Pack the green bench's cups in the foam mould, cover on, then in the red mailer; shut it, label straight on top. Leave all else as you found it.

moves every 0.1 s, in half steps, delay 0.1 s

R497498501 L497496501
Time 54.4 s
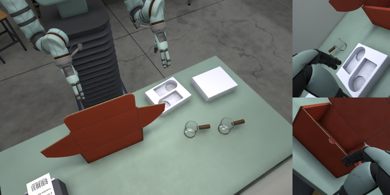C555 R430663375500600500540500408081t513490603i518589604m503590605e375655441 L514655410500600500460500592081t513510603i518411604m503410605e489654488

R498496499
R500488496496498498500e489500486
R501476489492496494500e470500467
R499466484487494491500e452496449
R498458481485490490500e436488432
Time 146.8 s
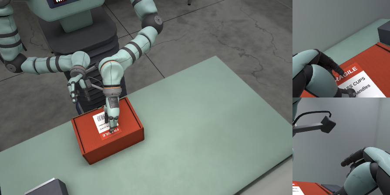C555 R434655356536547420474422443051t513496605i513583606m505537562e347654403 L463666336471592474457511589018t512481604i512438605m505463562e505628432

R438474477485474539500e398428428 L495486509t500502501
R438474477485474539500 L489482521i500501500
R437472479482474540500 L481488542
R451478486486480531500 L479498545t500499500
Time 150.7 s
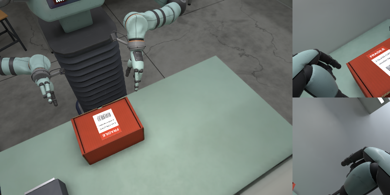C555 R416647349538550422522414455052t513496605i513583606m505537562e321629387 L485646371471592474456511589051t512504604i512417605m505463562e532626461

hold
hold
hold
hold
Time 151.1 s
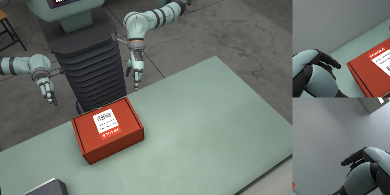C555 R416647349538550422522414455052t513496605i513583606m505537562e321629387 L485646371471592474456511589051t512504604i512417605m505463562e532626461

hold
hold
hold
hold
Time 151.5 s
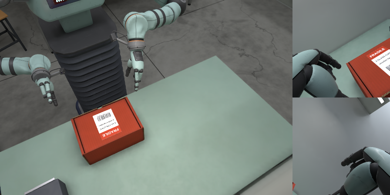C555 R416647349538550422522414455052t513496605i513583606m505537562e321629387 L485646371471592474456511589051t512504604i512417605m505463562e532626461

done
